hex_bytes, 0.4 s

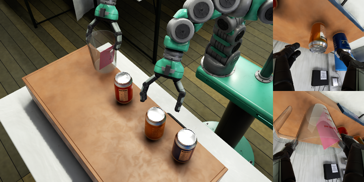R -136 664 778, -18 85 -50, 93 -1 -36, 112, tips 0 -65 146, 12 63 147, -12 65 146. L 80 672 488, -21 82 -53, 93 0 -37, 100, tips 0 59 146, 12 -58 147, -12 -58 147. Camera 973, 0 78 62, 100 0 0

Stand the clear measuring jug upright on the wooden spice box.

6574CF91D86480587A3C4800800800800800800800800800800800800800800800344800800800800800800800800800
